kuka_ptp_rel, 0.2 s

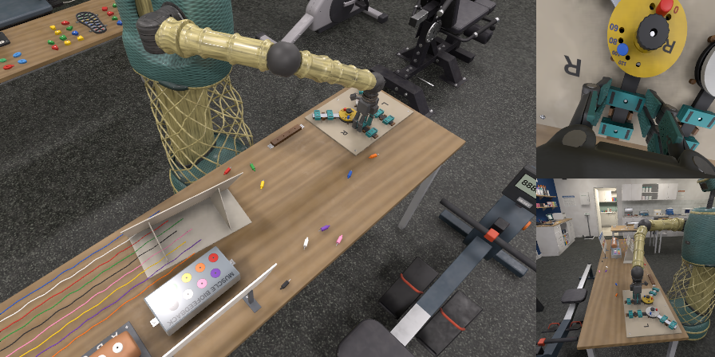R joints 97 -7 53 66 -66 -60 -101, 792 239 32, 0 0 -100, 24 97 0, 55. Torso joints 688. Base. Camera 1161 -1031 1232, -35 50 -79, 81 58 0

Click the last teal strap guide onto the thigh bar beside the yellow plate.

PTP_REL {A1 0.07, A2 0.08, A3 0.24, A4 0.11, A5 -0.15, A6 -0.20, A7 0.12}
GRIP(45.4)
